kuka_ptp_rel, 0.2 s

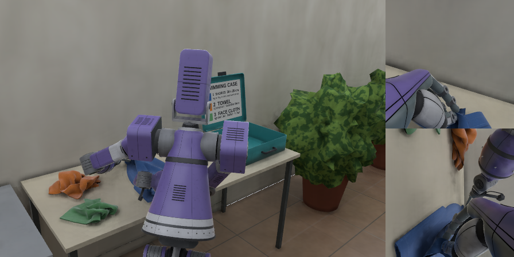R joints 55 -20 -104 96 -28 -103 17, 261 241 56, 70 -32 -64, 43 90 1, 0, tips 17 44 122, 22 59 125, 5 60 125, -12 55 122. L joints 32 62 -23 78 19 1 119, 583 450 59, 69 -58 -42, -65 -76 -1, 0, tips 16 -45 122, 25 -57 126, 4 -54 124, -12 -50 122. Torso joints 427. Base. Camera -1209 -222 922, 93 15 -33, 17 -98 3

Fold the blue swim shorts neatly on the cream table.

R: PTP_REL {A1 -2.30, A2 0.25, A3 0.93, A4 -0.74, A5 -1.42, A6 1.85, A7 -1.00}
R: GRIP(0.1)
L: PTP_REL {A1 -0.75, A2 -0.12, A3 0.46, A4 -0.36, A5 -0.09, A6 0.67, A7 -0.11}
